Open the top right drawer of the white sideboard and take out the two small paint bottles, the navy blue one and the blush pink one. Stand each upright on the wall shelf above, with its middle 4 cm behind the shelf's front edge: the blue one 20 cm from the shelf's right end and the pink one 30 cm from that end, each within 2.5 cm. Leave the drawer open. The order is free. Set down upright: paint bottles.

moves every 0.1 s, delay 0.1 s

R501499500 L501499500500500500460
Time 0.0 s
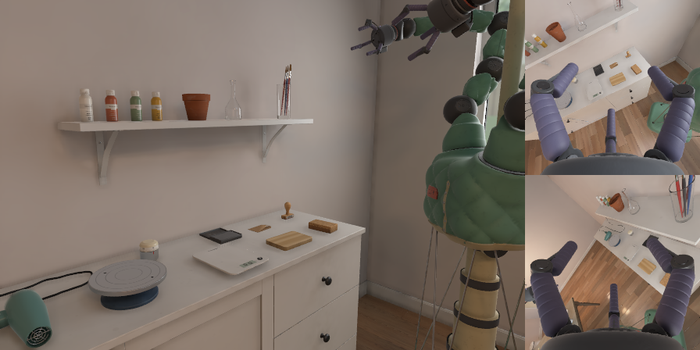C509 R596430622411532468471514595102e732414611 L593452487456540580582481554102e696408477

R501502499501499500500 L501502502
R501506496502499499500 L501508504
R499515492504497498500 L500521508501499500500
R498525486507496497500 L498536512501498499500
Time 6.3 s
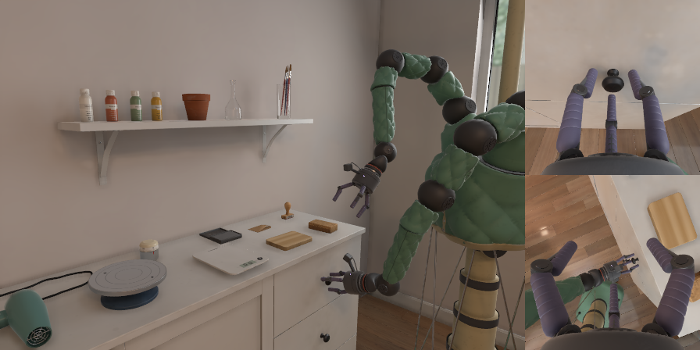C509 R572580544442577475430468564102e619452591 L562658566433529568551452571052e628559505

L499499502500500500460
hold
hold
hold
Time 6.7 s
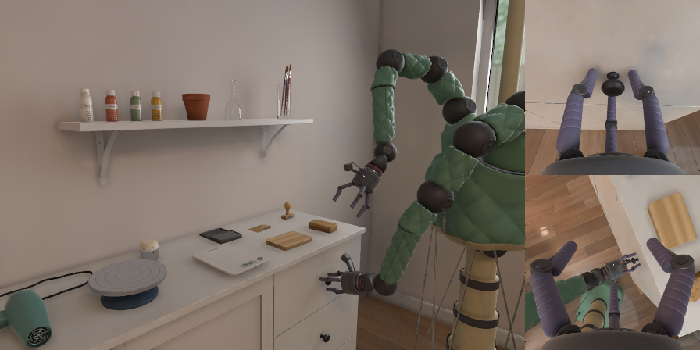C509 R572580544442577475430468564102e619452592 L561658567433529568551452571052e629559506

L501498500500500500460
L501498499500500501465
hold
L504498496
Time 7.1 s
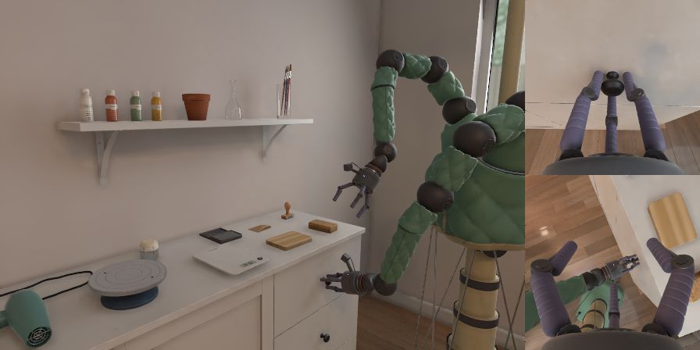C509 R572580544442577475430468564102e619452592 L561658567433529568551452571035e629559506

L509498491
L517498482
L527498473
R502498499 L537498462
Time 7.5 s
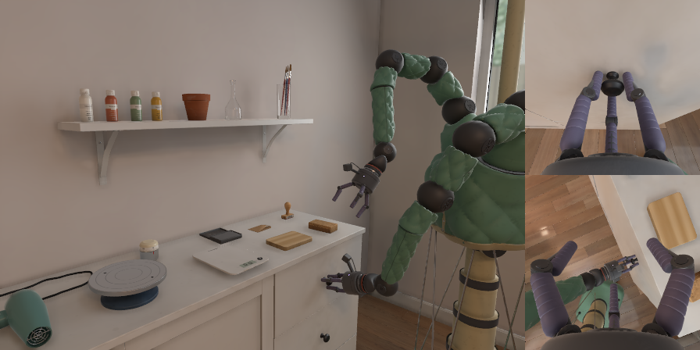C509 R572580544442577475430468564102e619452592 L563658565433529568552452571035e629558502

L544498456
L546498453
L547498452
L547498452
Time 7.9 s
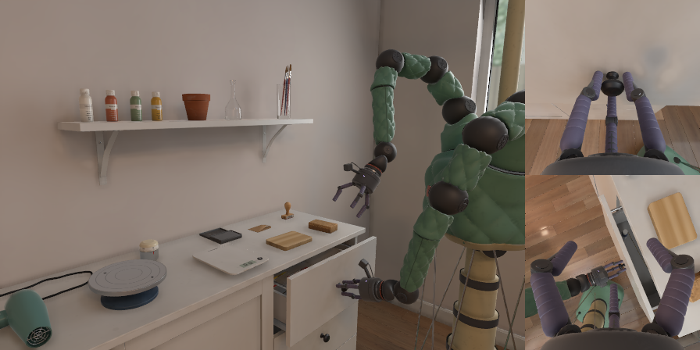C509 R572580544442577475430468564102e619452592 L578658550433529568552452571035e634556486

R501498500 L547498452
L546498452
L544498454
L539498459
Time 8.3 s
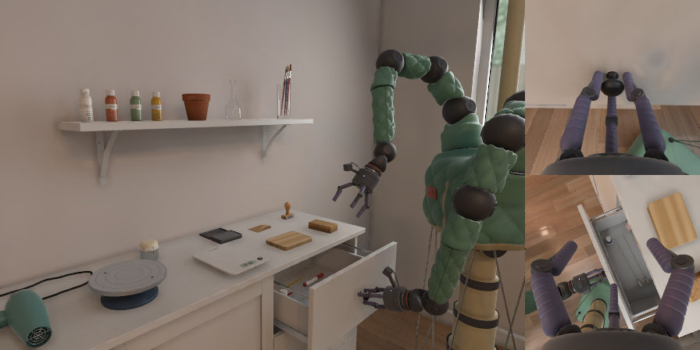C509 R572580544442577475430468564102e619452592 L591658537434529569552453571035e641556474

L533498466
L524498475
L516498483
R501499501 L509498490
